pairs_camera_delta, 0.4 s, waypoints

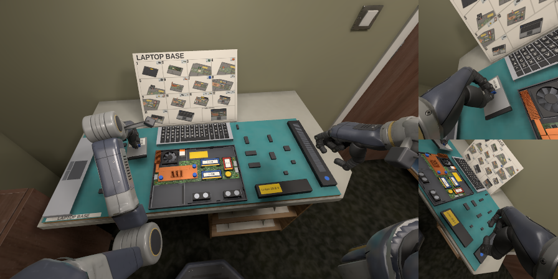R 314 49 470, 0 65 76, -50 -65 56, 13, tips 17 27 106, 17 66 108, 6 43 74, -10 40 66, -22 39 60. L -270 19 655, 0 65 76, 29 73 -62, 0, tips 15 -41 124, 24 -52 126, 7 -53 125, -10 -43 56, -22 -42 51. Base. Camera 1428, 0 -65 -76

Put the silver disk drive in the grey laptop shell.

R: position x=+1 y=+0 z=+0 rotation rx=+0.1 ry=+0.6 rz=+0.5 grip=+1 thumb thumb_x=+1 thumb_y=+0 thumb_z=+0 index index_x=+0 index_y=+0 index_z=+0 middle middle_x=+0 middle_y=+0 middle_z=+0 ring ring_x=+0 ring_y=+0 ring_z=+0 little little_x=+0 little_y=+0 little_z=+0 | L: position x=+44 y=+28 z=-50 rotation rx=+0.1 ry=-16.1 rz=-18.7 thumb thumb_x=+5 thumb_y=-35 thumb_z=-20 index index_x=-6 index_y=+20 index_z=-10 middle middle_x=-3 middle_y=+17 middle_z=-11 ring ring_x=+0 ring_y=+1 ring_z=+0 little little_x=+1 little_y=+1 little_z=+1 | base forward=+0 left=+0 turn_left=+0.0
